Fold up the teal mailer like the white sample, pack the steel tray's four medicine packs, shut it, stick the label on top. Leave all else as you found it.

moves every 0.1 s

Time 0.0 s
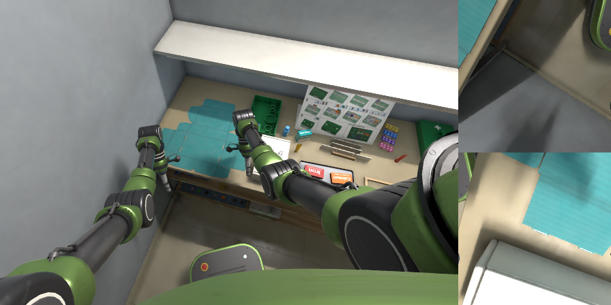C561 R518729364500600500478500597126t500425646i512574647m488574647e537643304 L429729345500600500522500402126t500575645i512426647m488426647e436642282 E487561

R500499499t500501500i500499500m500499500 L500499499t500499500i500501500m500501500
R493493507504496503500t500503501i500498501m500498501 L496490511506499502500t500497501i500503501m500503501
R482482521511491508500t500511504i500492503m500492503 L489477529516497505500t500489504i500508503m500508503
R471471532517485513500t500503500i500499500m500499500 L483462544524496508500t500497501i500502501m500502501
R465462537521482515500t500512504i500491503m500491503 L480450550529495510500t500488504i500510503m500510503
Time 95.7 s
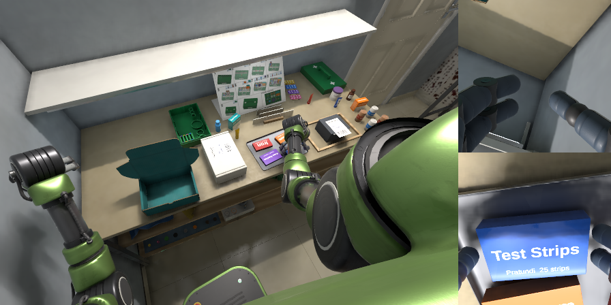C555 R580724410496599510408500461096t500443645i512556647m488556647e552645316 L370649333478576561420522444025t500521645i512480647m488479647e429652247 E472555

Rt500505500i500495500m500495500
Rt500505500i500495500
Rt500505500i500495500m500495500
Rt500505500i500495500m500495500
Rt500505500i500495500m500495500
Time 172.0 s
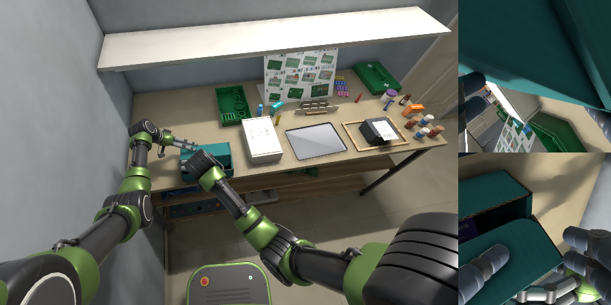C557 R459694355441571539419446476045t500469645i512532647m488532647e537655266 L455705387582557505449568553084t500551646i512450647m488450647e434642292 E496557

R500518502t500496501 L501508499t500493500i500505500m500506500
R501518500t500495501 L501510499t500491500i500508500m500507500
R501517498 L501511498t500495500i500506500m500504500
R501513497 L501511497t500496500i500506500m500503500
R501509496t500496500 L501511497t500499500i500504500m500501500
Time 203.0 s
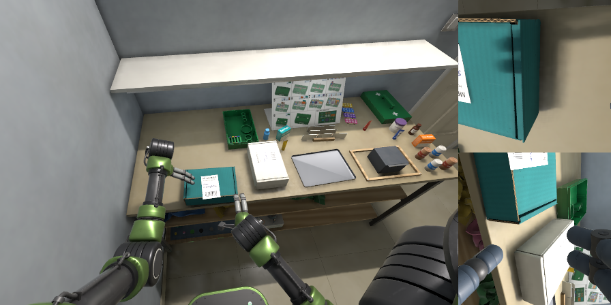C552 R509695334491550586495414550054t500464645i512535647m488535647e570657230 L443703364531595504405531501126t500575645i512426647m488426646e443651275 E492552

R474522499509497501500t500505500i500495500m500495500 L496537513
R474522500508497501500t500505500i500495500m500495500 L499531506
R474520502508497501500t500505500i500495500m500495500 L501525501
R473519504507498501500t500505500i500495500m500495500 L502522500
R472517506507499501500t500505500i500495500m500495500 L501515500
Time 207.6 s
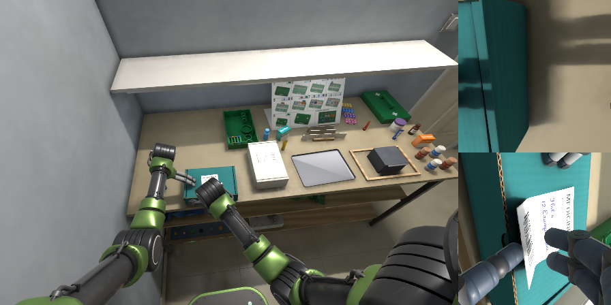C552 R481707354490573568490431572017t500483645i512517647m488517647e542659263 L442717369534594500406534502126t500575645i512426647m488426646e442647283 E492552

R499498508478500497500t500501500
R499498507480500497500t500499500
R499499506485500498500
hold
R500500502495500499500
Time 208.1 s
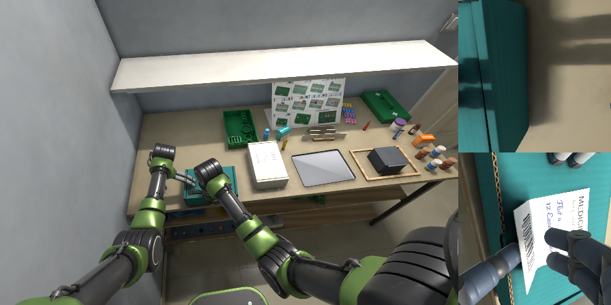C552 R481707356492586550488449585017t500482645i512517647m488517647e535655274 L443717368534594500406534502126t500575645i512426647m488426646e442647282 E492552

hold
R500499500
R500499500500500500500
hold
Rt500505500i500495500m500495500
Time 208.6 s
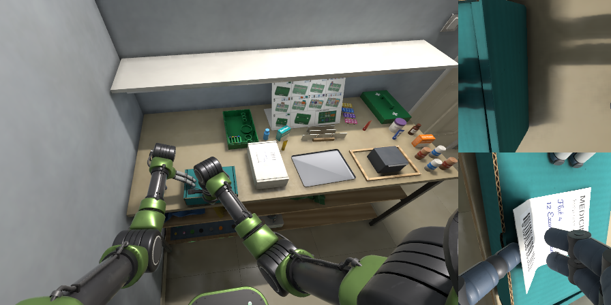C552 R481706356493587549487450586017t500482645i512517647m488517647e534655275 L443717368534594500406534502126t500575645i512426647m488426646e442647282 E492552

hold
Ri500495500m500495500
Rt500505500i500495500m500494500
Rt500505500i500495500m500495500
Rt500505500i500495500m500494500
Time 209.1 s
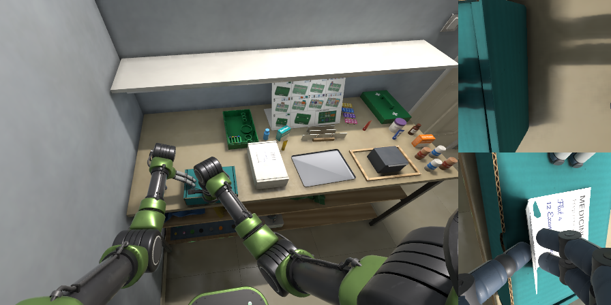C552 R481706356493587549487450586002t500490645i512509647m488509647e534655275 L442717368534594500406534502126t500575645i512426647m488426646e442647282 E492552

Rt500505500i500494500m500494500
Rt500502499i500498499m500498499
Rt500507496i500494497m500494497
Rt500513493i500491495m500490495 Lm500517505
Rt500515492i500489494m500488494
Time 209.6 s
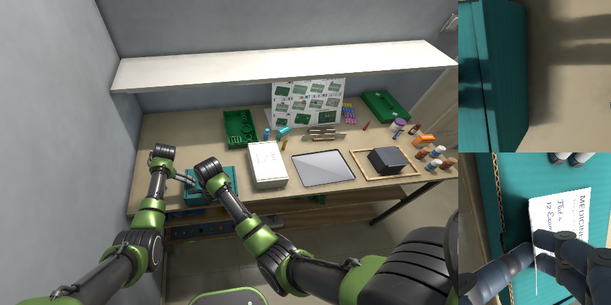C552 R481706356493587549487450586000t500493644i512506646m488506646e534655275 L443717368534594500406534502126t500575645i512426647m488426646e442647282 E492552

Ri500489495
hold
Rt500513494
hold
R500499499501500500500
R501496499502500500500 Lm500516505
R501493500503500500500
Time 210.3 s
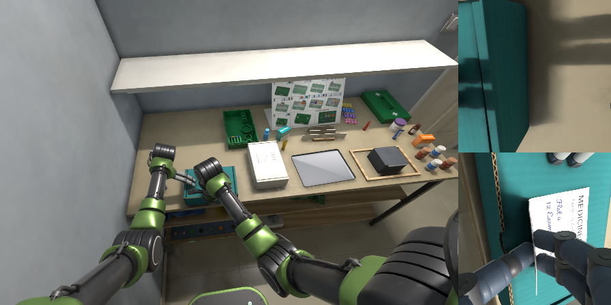C552 R481706356492586550487449585000t500494644i512506646m488506646e534655275 L443717368534594500406534502126t500575645i512426647m488426647e442647282 E492552

R501491500504500501500 Li500512504
R501491501505500501500
R501491501506500501500
R501493501505500501500
R501495501
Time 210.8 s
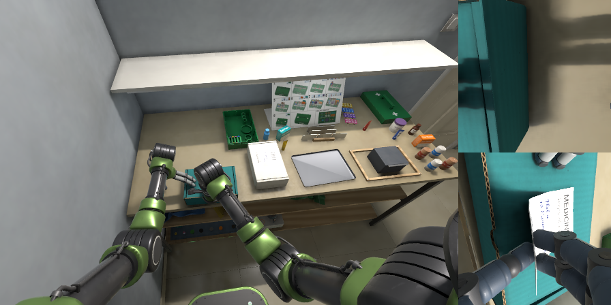C552 R481702357491582556488443582000t500494644i512506646m488506646e536656272 L443717368534594500406534502126t500575645i512426647m488426646e442647282 E492552

hold
hold
hold
R501496502503500500500
R500492505505500500500
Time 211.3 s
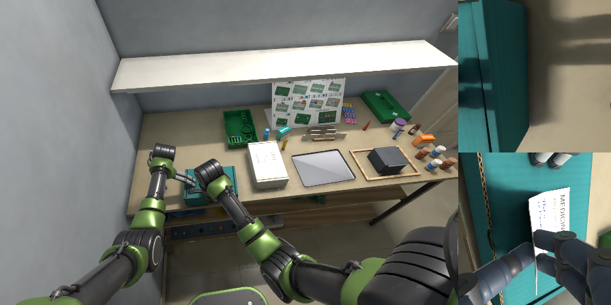C552 R481702357491581558488442580000t500494644i512506646m488506646e536656272 L443717368534594500406534502126t500575645i512426647m488426646e443647282 E492552

R500488506507500501500
R500486505508500501500
R501485504508500501500
R501484503508500501500 Li500512504
R500485504508500501500
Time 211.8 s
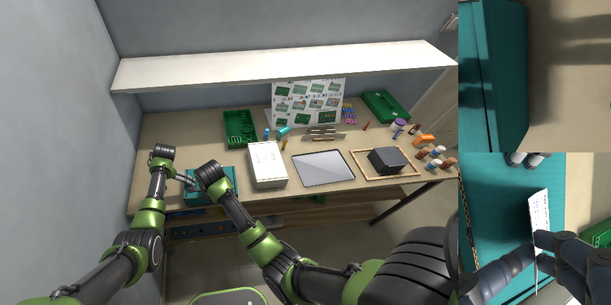C552 R481696360490575566489434574000t500494644i512506646m488506646e537657270 L442717368534594500406534502126t500575645i512426647m488426647e442647282 E492552

R498486506508500501500
R498486506508500501500
R499486505507500501500 Li500511504
R500485503508500501500
R500485501509500501500
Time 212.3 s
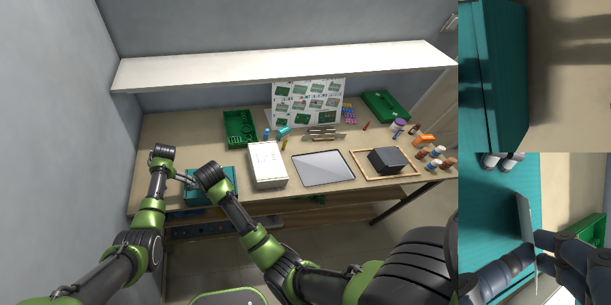C552 R481690362489567573490426567000t500494644i512506646m488506646e538657268 L443717368534594500406534502126t500575645i512426647m488426646e442647282 E492552

R500485499511500502500
R500486499513501502500 L500504497
R500492498515502502500 L499493498499499504500
R499498498516503502500 L498480500
R499504498516504502500 L497471507m500515505
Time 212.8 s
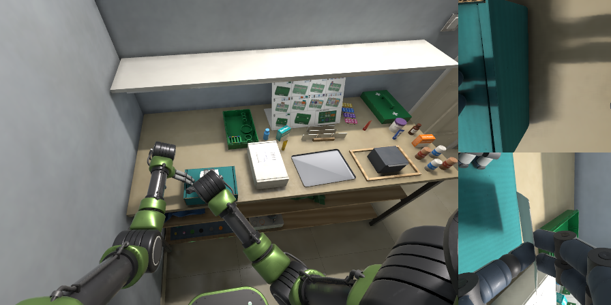C552 R481686362489555583493416554000t500494644i512506646m488506646e542659262 L442715368533594500406533501126t500575645i512432649m488432649e443647282 E492552

R499506498516504502500 L498468514i500504501m500509503
R500508497516504502500 L499471522i500493498m500493498
R500509498516503502500 L500476526i500491497m500487496
R500511498516502502500 L500482530i500491497m500487495
R500511499516501501500 L500488531
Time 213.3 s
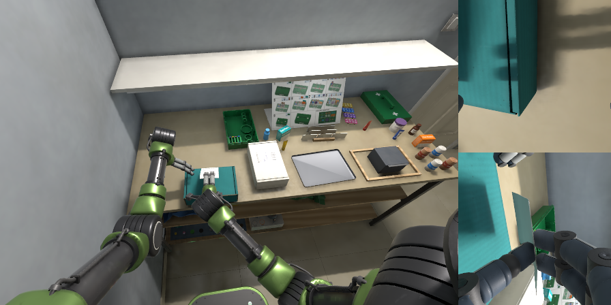C552 R480689361492533594497406533000t500494644i512506646m488506646e546660256 L442704377531595500405531501126t500575645i512428648m488429648e443642290 E492552

R500509498 L500493524m500496498
R500505498507500500500
hold
hold
hold
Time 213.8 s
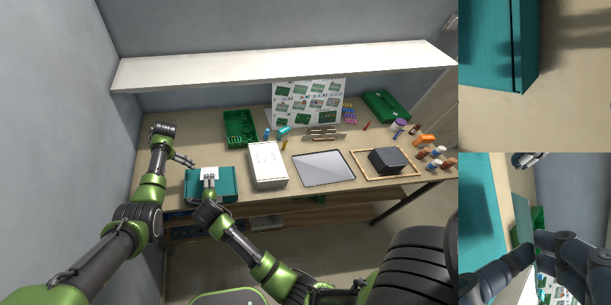C552 R480691361493525596498403525000t500494644i512506646m488506646e548660254 L442703382531595499405531501126t500575645i512426647m488427646e443637296 E492552

hold
L501499499
hold
R501506501499500501500t500520488i500483491m500482491 L508501499
R501517503498500500500t500527482i500477487m500477486 L520505498
R502525504495500500500m500476486 L532509497
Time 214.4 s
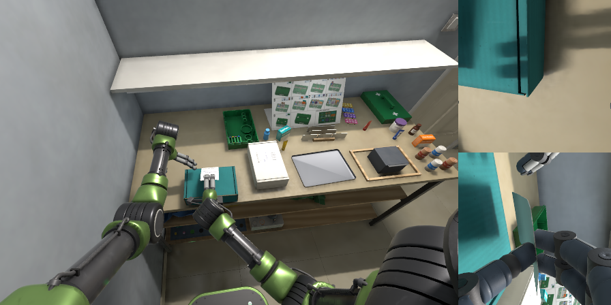C552 R480694362493527596498404527000t500495644i512506646m488506646e548660254 L445704382531595500405531501126t500575645i512426647m488427646e444637296 E492552

R501527503490500499500 L539512497
R501523501484500499500i500477487 L540515496
R500518499479500499500 L538518496
R500514497476500498500 L531518495
R500511496475499498500 L520512496
